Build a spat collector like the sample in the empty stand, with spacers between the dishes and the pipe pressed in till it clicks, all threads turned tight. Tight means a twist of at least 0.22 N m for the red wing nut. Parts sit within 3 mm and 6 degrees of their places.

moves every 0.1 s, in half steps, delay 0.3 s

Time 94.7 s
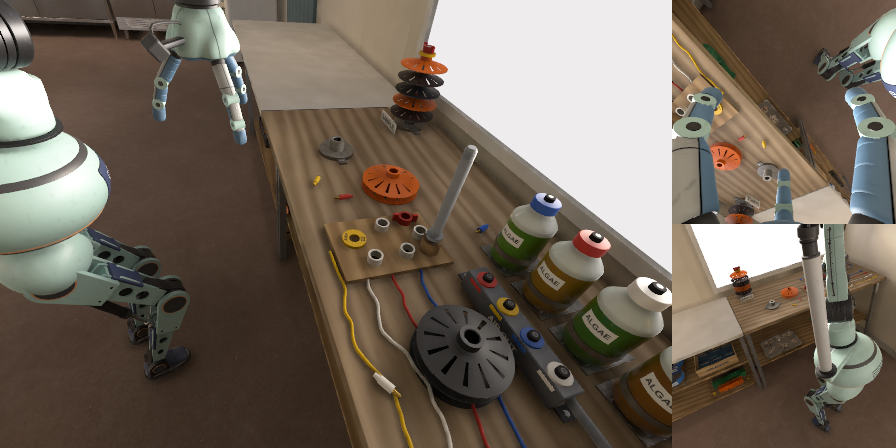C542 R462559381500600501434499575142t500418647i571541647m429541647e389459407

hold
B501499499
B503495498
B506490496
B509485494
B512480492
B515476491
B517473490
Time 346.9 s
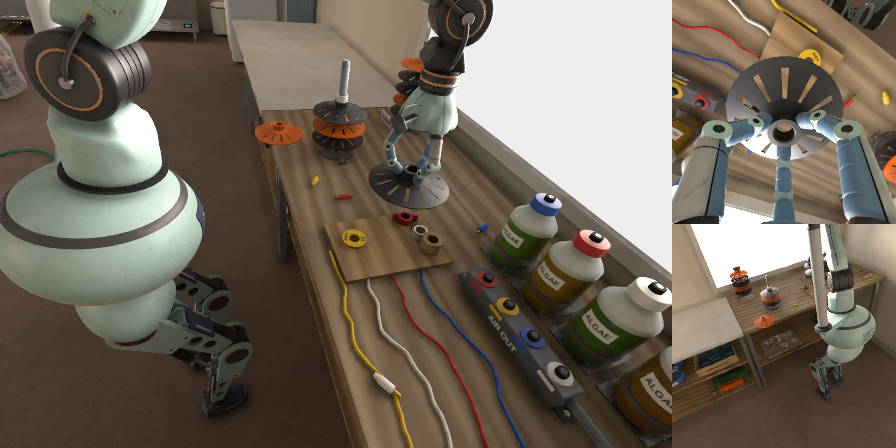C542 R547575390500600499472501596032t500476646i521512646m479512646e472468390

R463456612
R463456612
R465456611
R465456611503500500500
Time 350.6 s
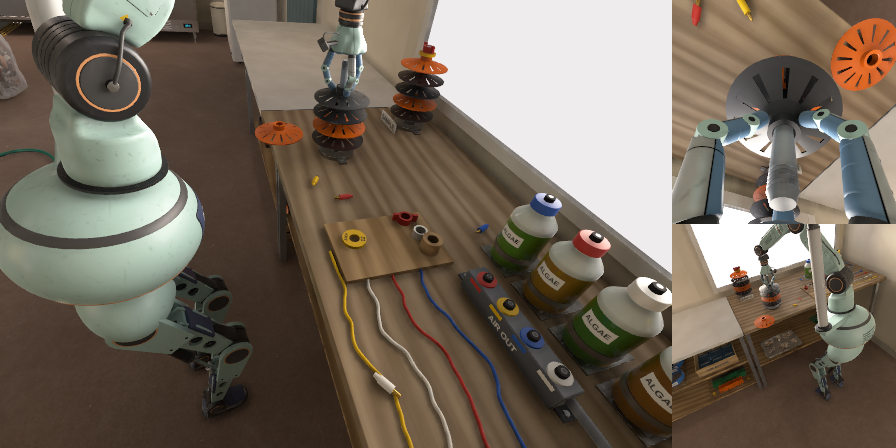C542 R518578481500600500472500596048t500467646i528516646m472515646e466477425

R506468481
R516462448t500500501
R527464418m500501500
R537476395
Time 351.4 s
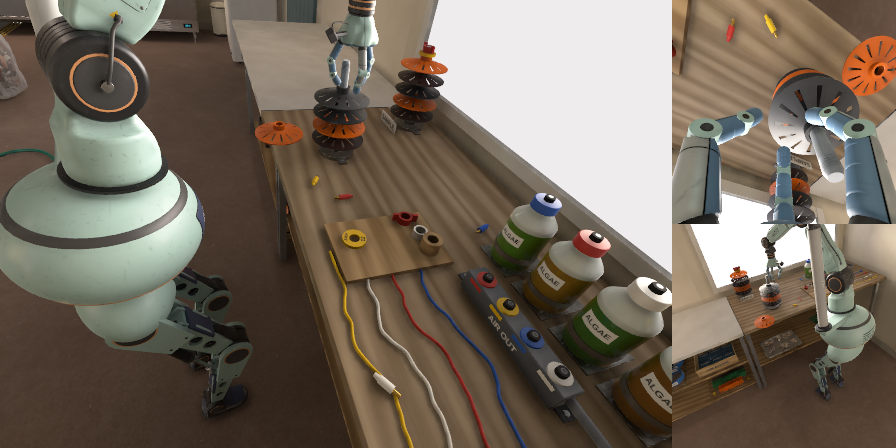C542 R525570461500600501472499596056t500464647i531518647m469518646e464469411

R562558399499470498500t500503500i497498500m503498500
R564560401497464500500t500505498i494496498m506497498
R562560402497462500500t500500501i500500501m501500500
R562560402499460498500t500499500i501500500m499500500
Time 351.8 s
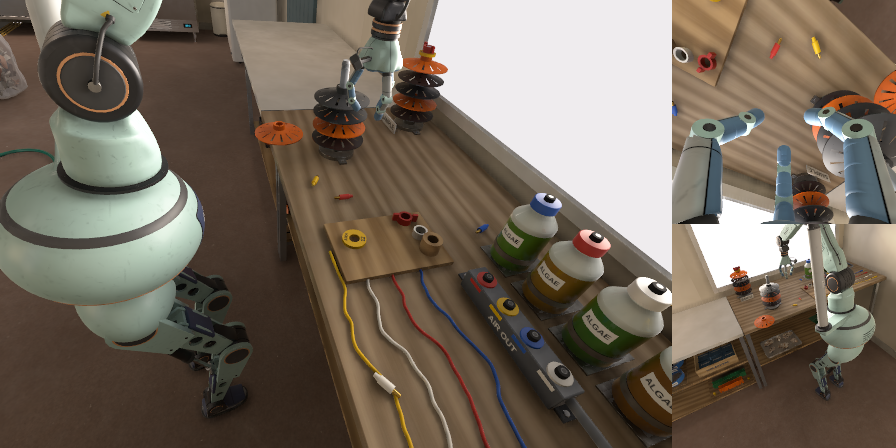C542 R537578437500600501460499592049t500468647i528516646m472517647e472472405

R562560402499458498500i502501501m498501501
R564562401499462498500
R563562404499466498500
R554562415499476498500
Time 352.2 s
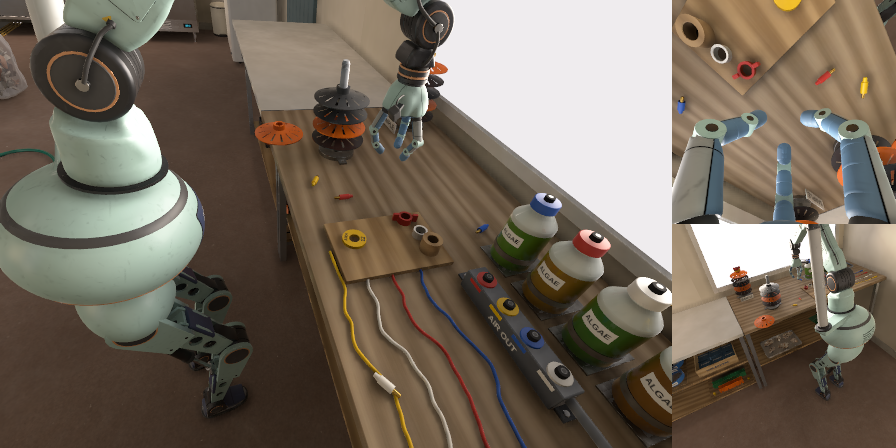C542 R551591415499600500435499576046t500468647i527515646m473516646e484480399

R545560430499484498500
R530550456
R515538477
R506520491
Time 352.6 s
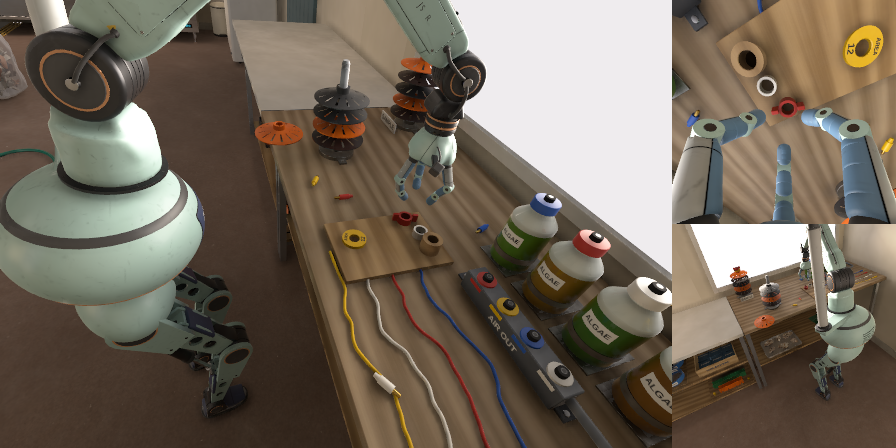C542 R563605395499600500420499560048t500468646i527516647m472516647e496491391

hold
hold
hold
R500512500
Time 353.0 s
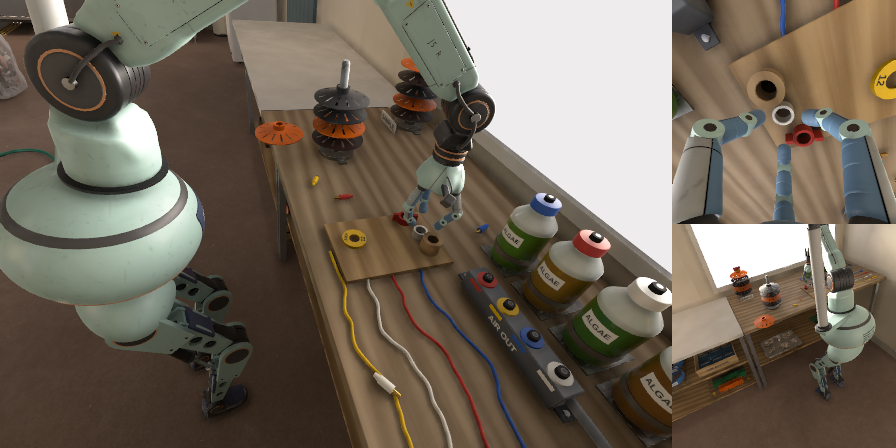C542 R567611390500600500419500559048t500468646i527516647m472516647e499495389

R500524500
R500534500
R500538500
R497546502
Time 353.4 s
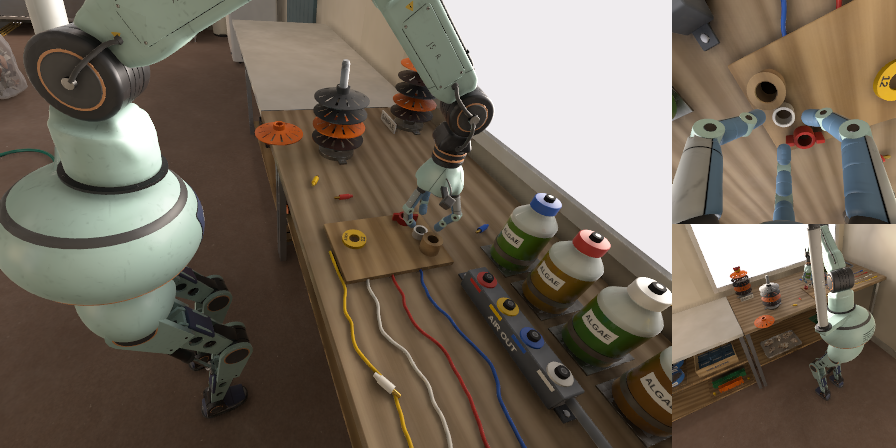C542 R567614390500600500419500559047t500468646i527516647m472516647e500497389

R495552504t500500503i494497500m505497500
R494552505t500504504i489494500m510494500
R490550507506498511500t500502505m510494500
Rt500502506i495497500m505497500
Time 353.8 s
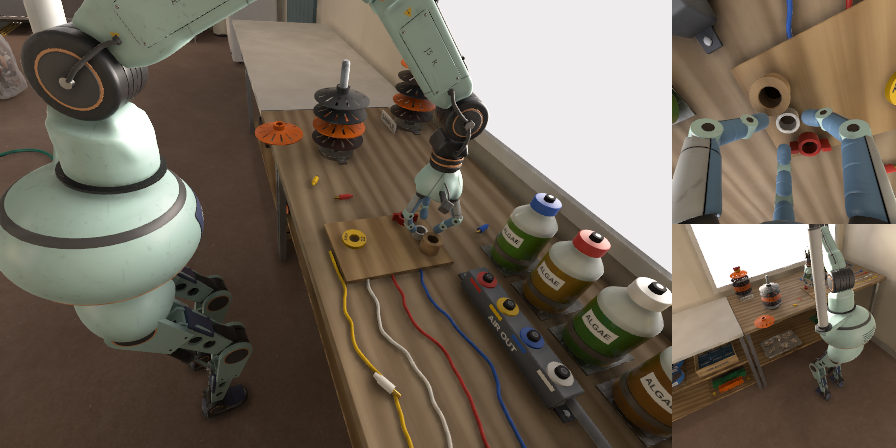C542 R568615389504600498419505559042t500474641i527515647m473516647e500497390

Rt500502505i497498500m504498500
Rt500503505
Rt500504504
Rt500496503i495497498m505497498
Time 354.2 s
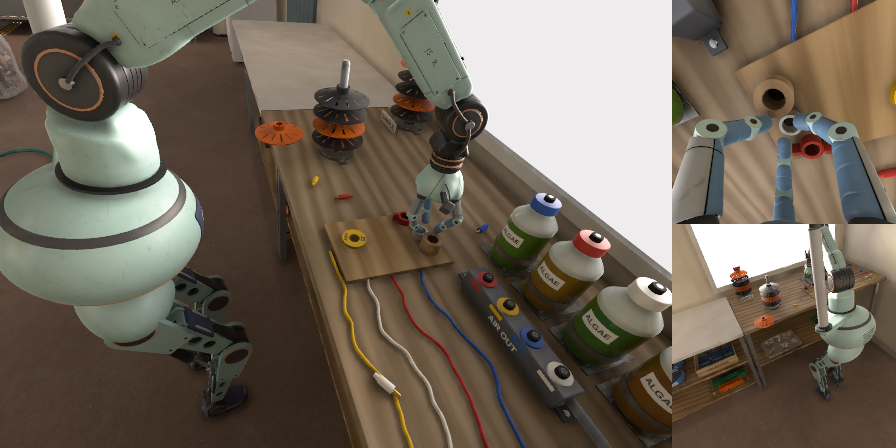C542 R569615389505600497419506558027t500477643i518510647m482511647e500497390

R486554511t500501501i490494495m511494495
Rt500506499i485491491m515491491
Rt500508500i487493492m513493492
Ri493496496m507496496
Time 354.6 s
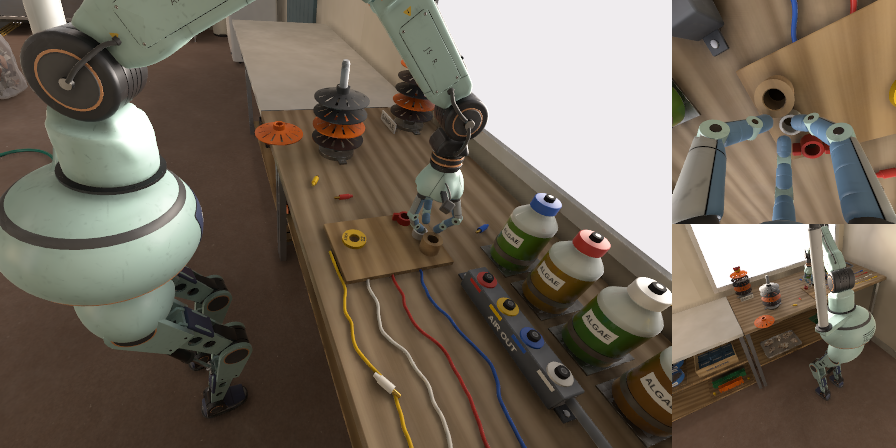C542 R569615389505600497419506558019t500476642i513507645m487507645e500497390

hold
hold
Ri495499497m505499497
Rm504499497
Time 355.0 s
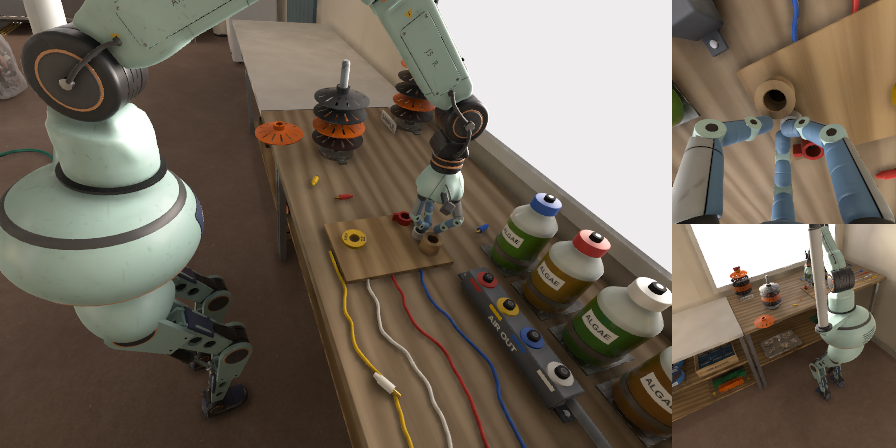C542 R569615389505600497419506558007t500478641i506501641m494501641e500497390

hold
Ri496499498
hold
Ri496500498
Ri496500498
Rm504500498
hold
Ri497500498m503500498
hold
hold
hold
hold
hold
hold
hold
hold
hold
Ri497500498
hold
hold
Rm502499499
hold
Rt500506502i498500499
hold
hold
hold
hold
Ri497500499
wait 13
R484532512
R484510512
R496460508m503500498
R495414506t500503499
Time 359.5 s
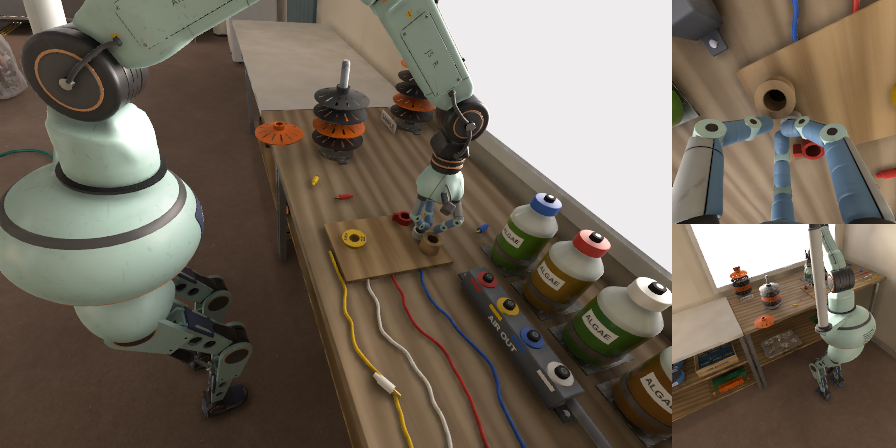C542 R567617390502600498419503558005t500481642i506501640m493501640e501498390

R485398521501504502500t500496504i513509506m488509506
R478398541501506502500t500496505
R469404563501510502500t500494503i508505504m492505504
R460414574501514502500t500503498i495498498m505498498
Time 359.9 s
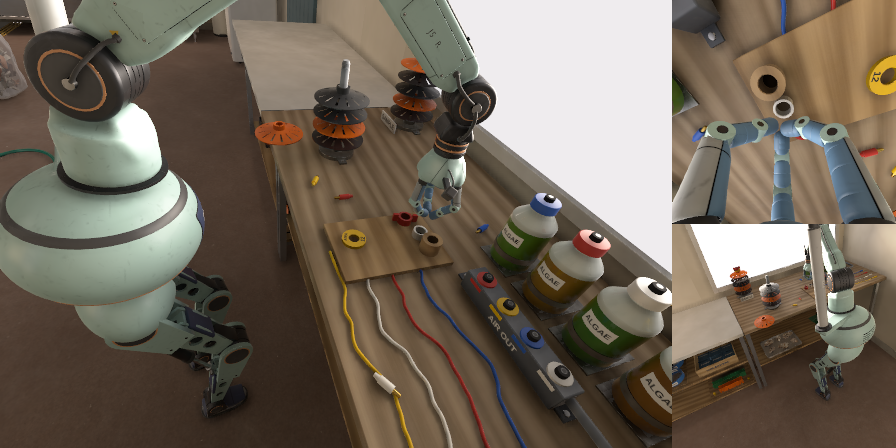C542 R565602393500600500419501559006t500484643i508502641m492502641e495490390

R453428584500518500500t500503499i499500500m501500500
R451436591500522500500t500508498i494498498m506497498
R447446594500524503500t500510497i491495495m509495495
R449452595500526503500t500510496i489494494m511494494
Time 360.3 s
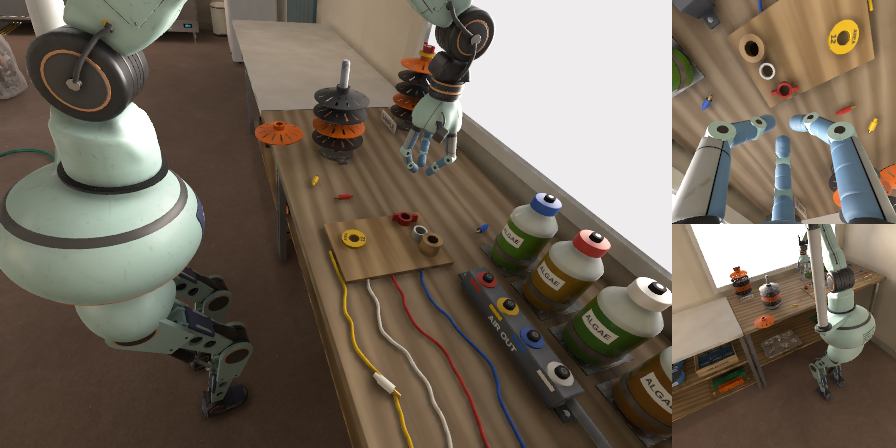C542 R557583408501600500426501567015t500482645i513506644m487506644e483478396

R448452598501528502500t500493503i507504504m493505504
R446452599503528500500i510506506
R445454598501528502500m491506505
R445454598501528502500t500497501
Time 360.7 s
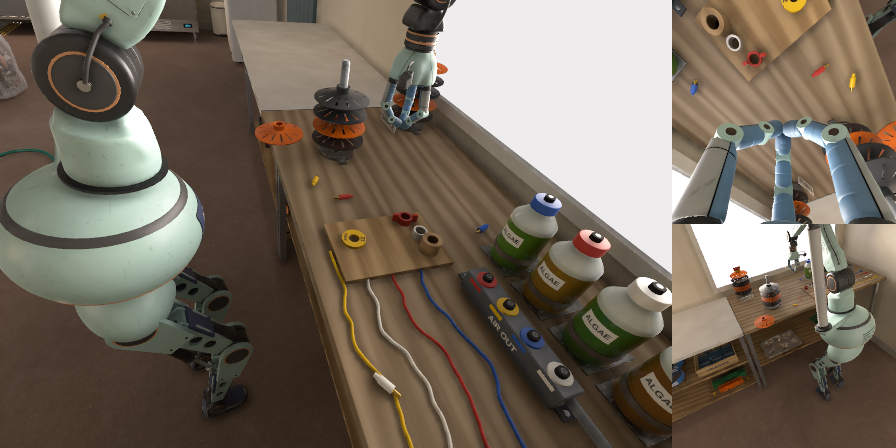C542 R546571430500600499441501580002t500490643i508504642m492503642e473471403

R446454599501526502500
R446456599501524502500i500501500
R445462600503520500500
R445468600502516499500
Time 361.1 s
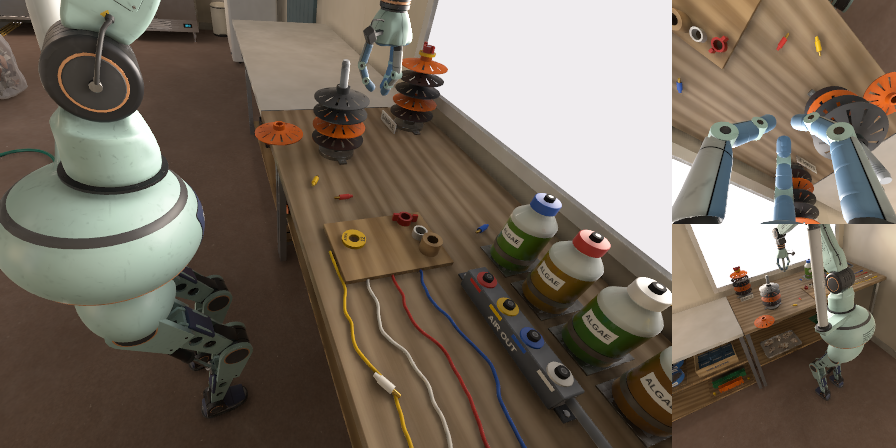C542 R534560451500600499459501591021t500481647i517509647m484509646e465469409

R449482592500512500500
R457500579501508502500
R472514556
R484518529
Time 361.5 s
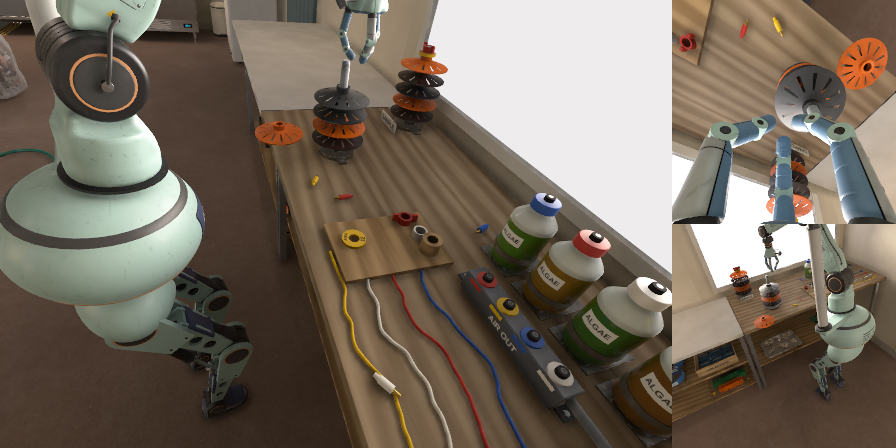C542 R522553473501600499471501596022t500481646i516510647m484509646e461469416

R494512509
R500504503
R500502500
hold
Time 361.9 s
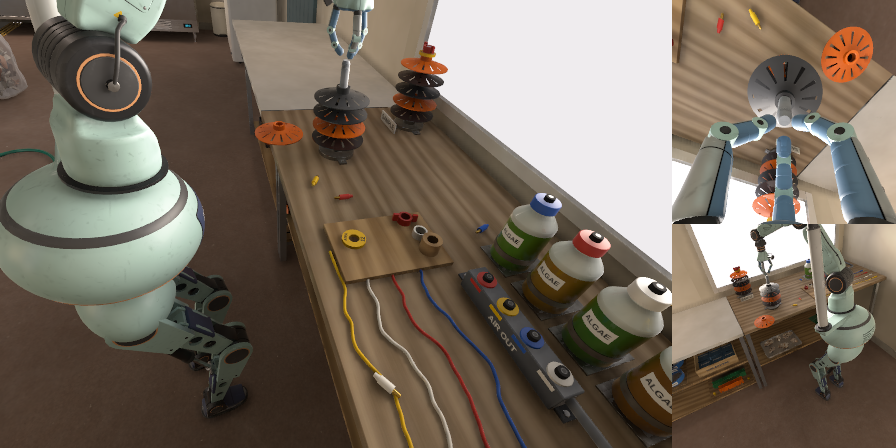C542 R518556481500600500472500596022t500481646i516510647m484509646e461471420

R500500497t500494500i505503500m495503500
R508498484t500482500i516509500m484509500
R517498465500502500500t500471500i525514500m475515500
R528496440500506500500t500469500i528516500m472516500
R538494417500508500500
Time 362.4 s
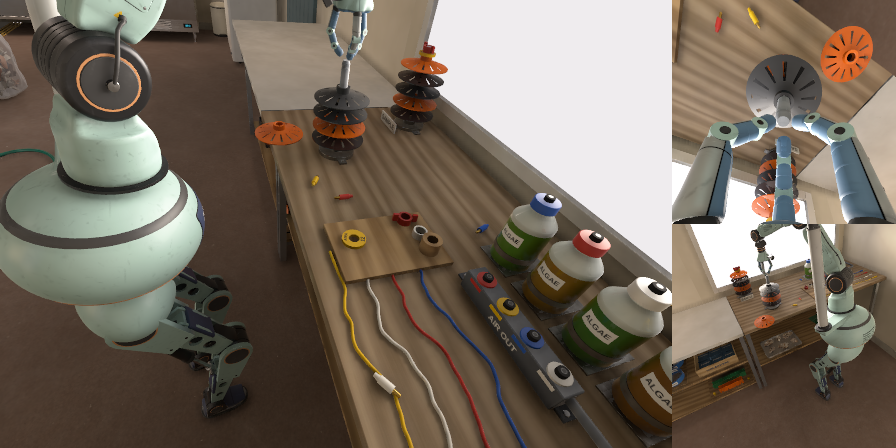C542 R518556481500600500472500596027t500478647i519511647m481511646e461471419

R546496401500508500500
R551502390498510501500t500497500
R551516388498512501500
R551532390499512498500
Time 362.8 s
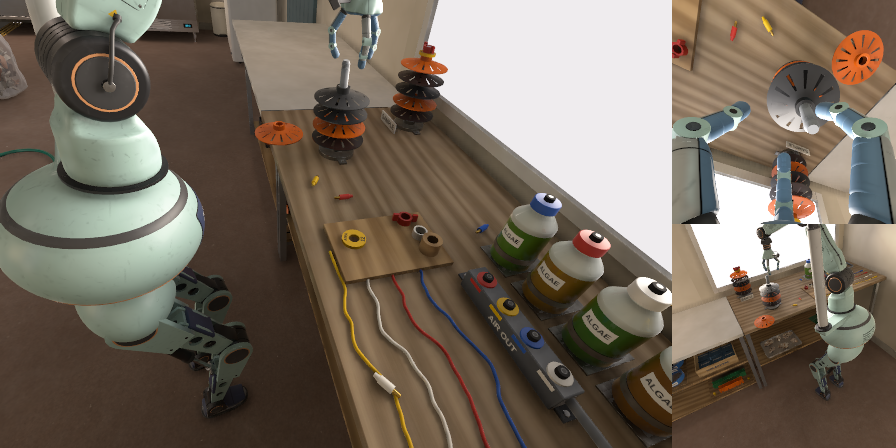C542 R525555466500600500476500597092t500445647i547527647m453527647e461468411

R550546396499512498500
R546556401497514500500
R545562402497514500500
R544564405500514500500
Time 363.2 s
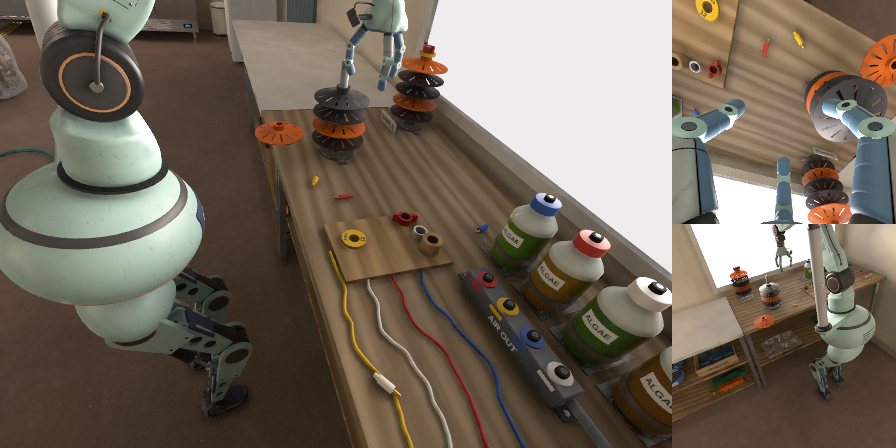C542 R536560441500600501485499599097t500443647i549528647m451528647e465467404

R543566404500514500500
R543566404499512498500
R543568406499512498500
R541570410499512498500
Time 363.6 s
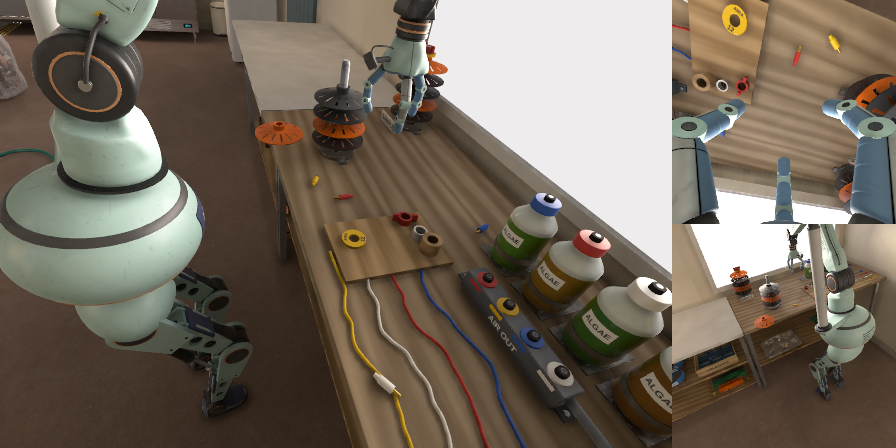C542 R546574420499600501496499600097t500443647i549528647m451528647e474471398

R539578414499510498500
R536584421499506498500
R529586439499504498500
R519582459499504498500
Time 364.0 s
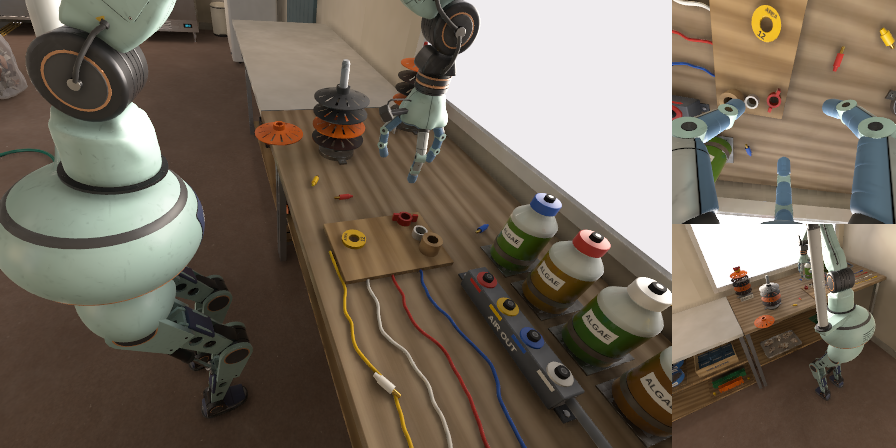C542 R555589399499600501505499600097t500443647i549528647m451528647e486480392

R509562481
R502542496
R498522501
hold
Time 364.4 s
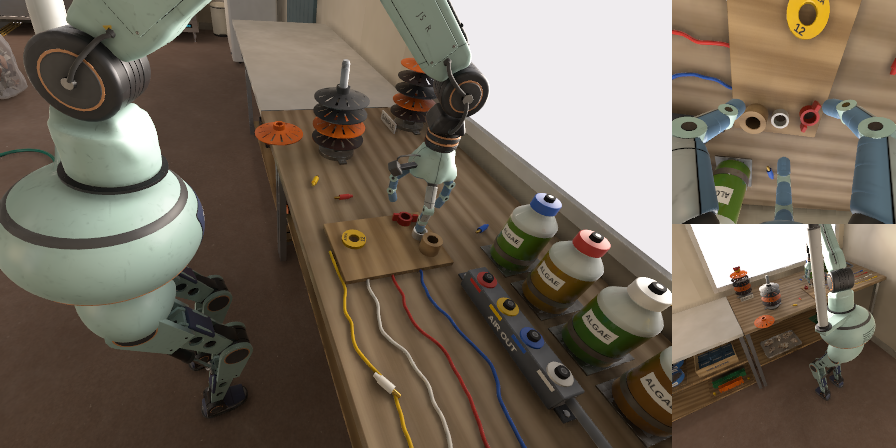C542 R560607387499600500508500600097t500443647i549528647m451528647e495490388

hold
hold
R500510500
R500524500
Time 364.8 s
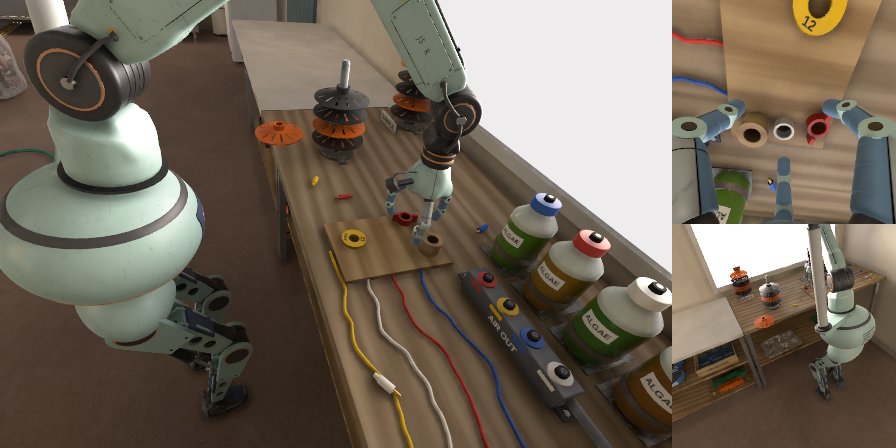C542 R560611387500600500508500600097t500443647i549528647m451528647e496491388

R498534501
R498536501
R497532500
R500524500
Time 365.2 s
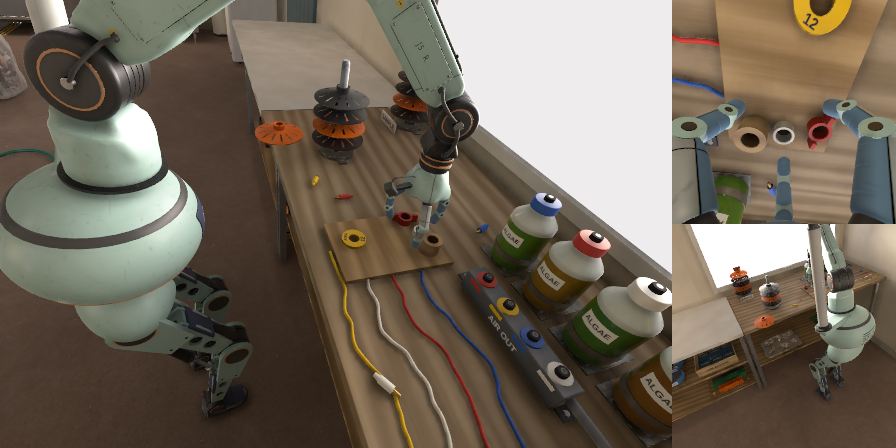C542 R560616387500600500508500600097t500443647i549528647m451528647e498493388

R500514500
hold
hold
Rt500513500i490494500m510494500
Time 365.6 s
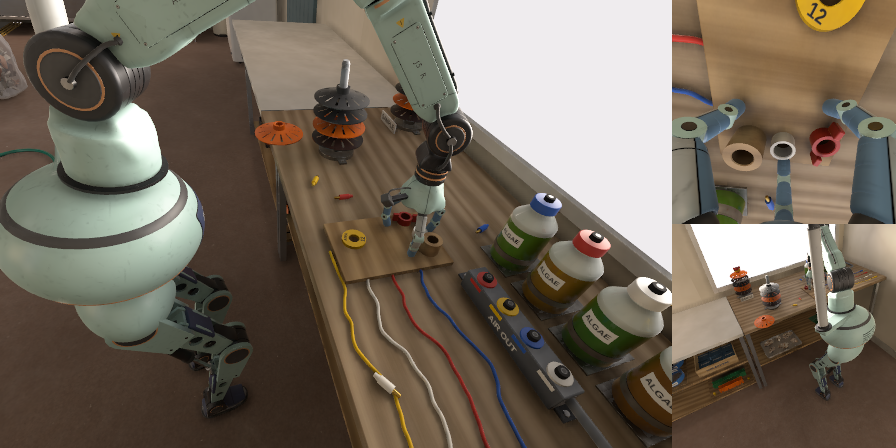C542 R560621387500600500508500600097t500443647i549528647m451528647e500497388

Rm511494500
Rt500511500i490494500m510494500
Rt500512500i490494500m510494500
Rt500512500i489494500m510494500
Rt500513500i489494500m511494500
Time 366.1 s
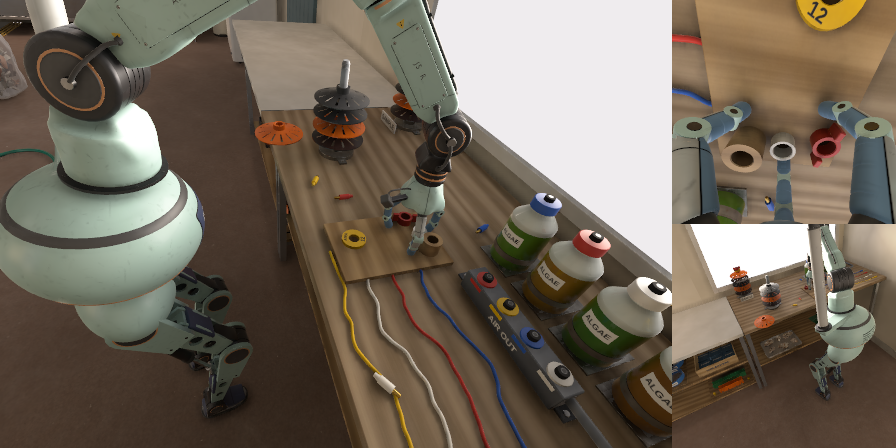C542 R560621387500600500508500600077t500454647i541524647m459523647e500497388

Rt500513500i489494500m511494500
Rt500513500i489494500m511494500
Rt500506500i489494500m511494500
Rt500506500i495497500m505497500
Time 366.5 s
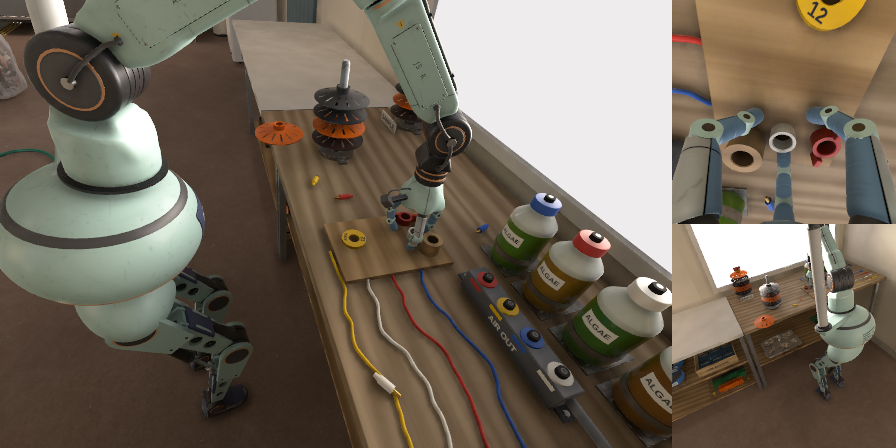C542 R560621387500600500508500600050t500469647i529517647m471517647e500497388

Rt500502499i495497499m500500499
Rt500507497i496497497m504496497
Rt500510496i491494495m511492495
Rt500510496i490494495m513491494
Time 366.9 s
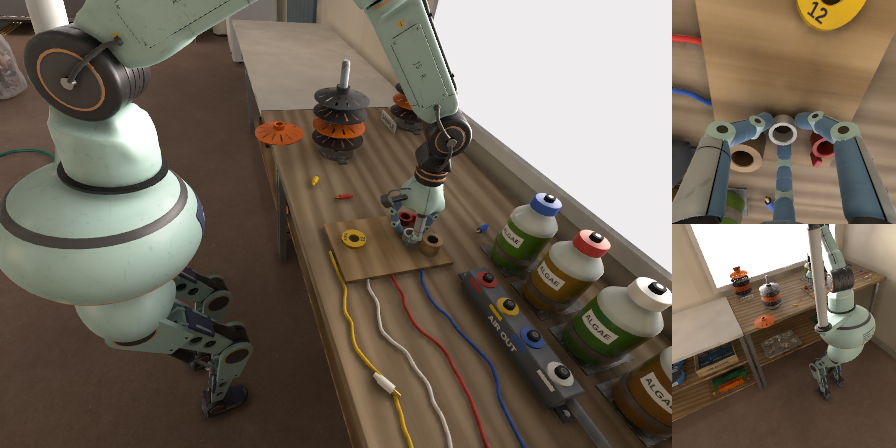C542 R560621387500600500508500600029t500478648i519511647m480513647e500497388

Ri491495496
hold
Ri492496496
hold
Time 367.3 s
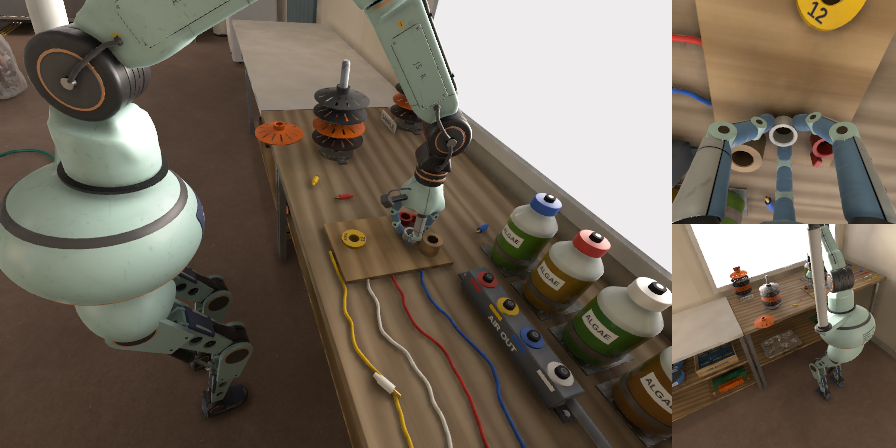C542 R560621387500600500508500600026t500480646i517510645m480512646e500497388

hold
R500484500
R500464500
R498438504
R496418511
R487406532
R475406553498496501500t500510496i491497496m513490494
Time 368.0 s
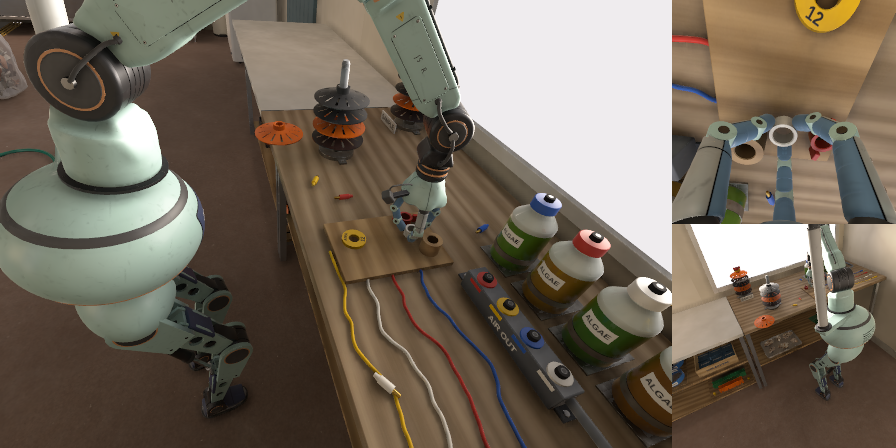C542 R560616387500600500508500600026t500480646i517510645m480512646e497492388

R466412572498494501500t500511495i489496495m514489493
R463424585501492502500t500512495i488495495m516488492
R459432593501490502500t500513494i487494494m517488491
R459438595501488502500
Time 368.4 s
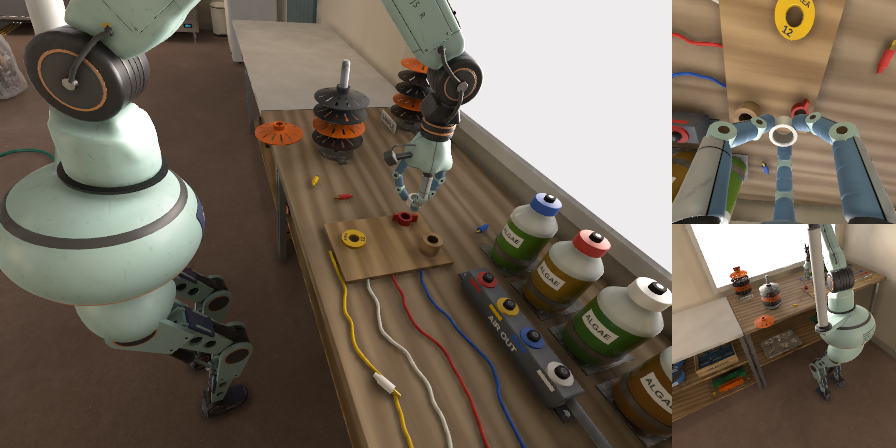C542 R556595396501600499506501600026t500480646i516510645m480512646e486480393

R456444595501486502500i488494494
R455444598501484502500
R457444596501484502500
R457442596500484500500
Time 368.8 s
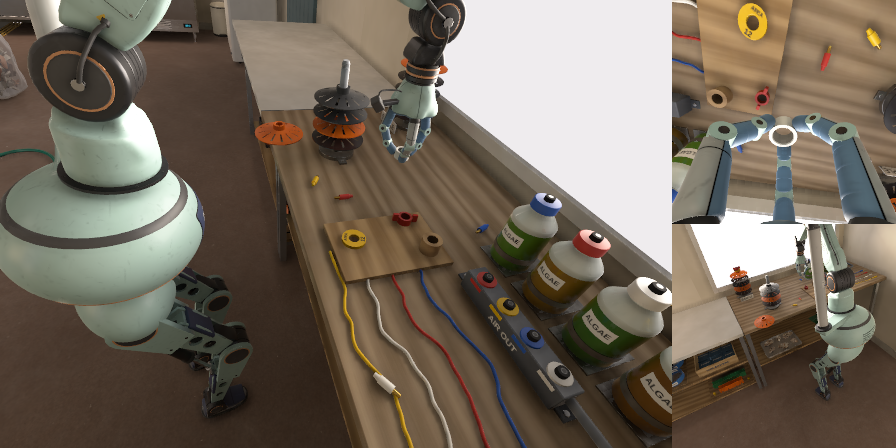C542 R547581416500600500498500600026t500480646i516510645m479512646e474472400

R457442596500486500500
R457444596501486502500
R457446596501486502500
R455450598501486502500
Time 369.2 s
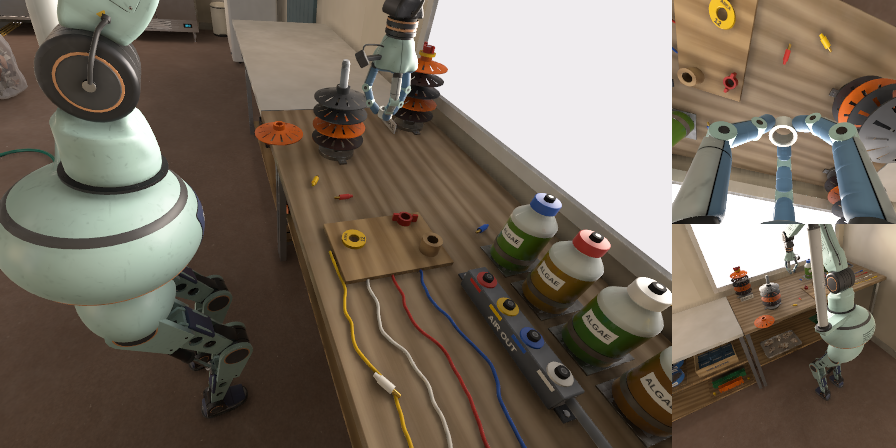C542 R537568438501600499486501599026t500480646i516510645m479512646e466468405

R453458602501488502500
R453468602501492502500
R457484594503494500500t500511495i491496496m514489493
R463502582t500512495i489495496m516488492
